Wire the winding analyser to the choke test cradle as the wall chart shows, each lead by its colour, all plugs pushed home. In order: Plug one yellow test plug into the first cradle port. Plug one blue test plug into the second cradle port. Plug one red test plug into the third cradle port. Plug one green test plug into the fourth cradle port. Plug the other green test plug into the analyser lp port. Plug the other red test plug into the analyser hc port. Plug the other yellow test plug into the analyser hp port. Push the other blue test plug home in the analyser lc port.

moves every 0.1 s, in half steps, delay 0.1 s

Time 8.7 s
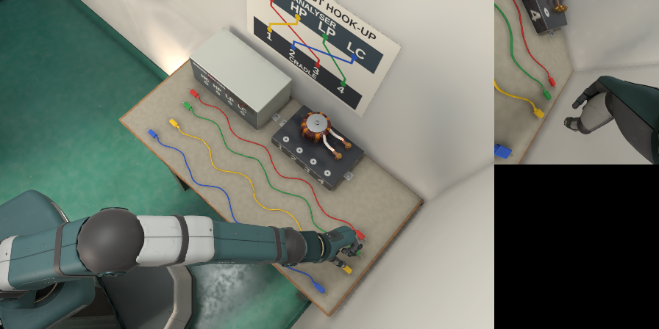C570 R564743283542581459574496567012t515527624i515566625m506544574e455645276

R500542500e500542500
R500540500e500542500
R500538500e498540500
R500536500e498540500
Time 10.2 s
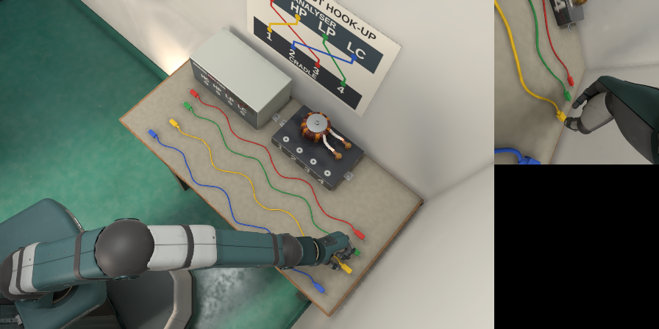C570 R564758283542581459574496567012t515527624i515566625m506544574e454660276

R519532492494496495500
R521538490
R517530490498500498500
R511524489
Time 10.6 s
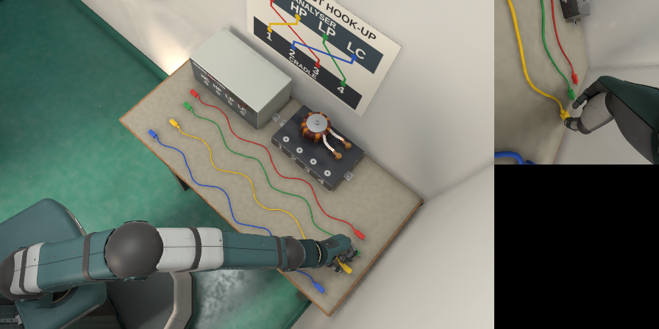C570 R568764281544579457573497568012t515527624i515566625m506544574e458666275

R509520491
R505512494
R500506498500500500500
hold
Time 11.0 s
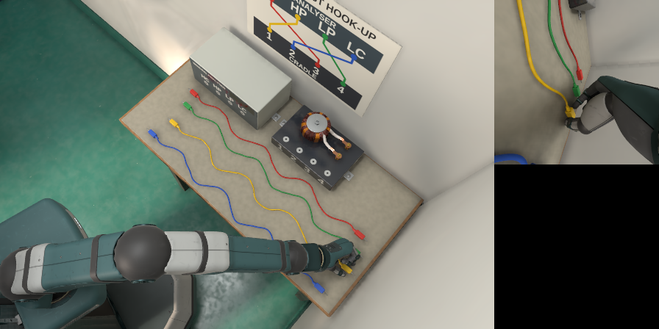C570 R569767280544579457573497568011t514528624i515566625m506544574e459668275

R502506500t502499501
Rt502498501
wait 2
R500506502t501504500i500496500
R500504502
Rt501504500i500496500
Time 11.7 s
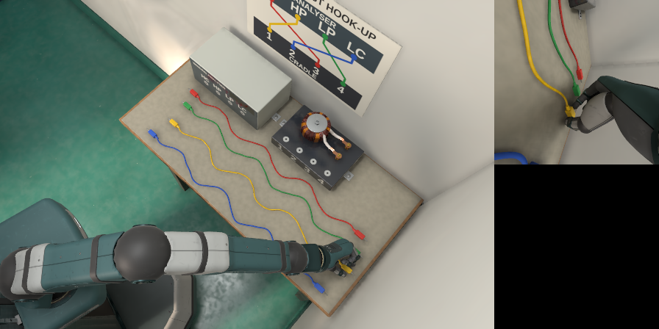C570 R569767279544579457573497568008t514530624i516563625m506544574e459668275

Rt501505500i500495500
Rt501505500
Rt502505500i501495500
Rt502506500i501495500
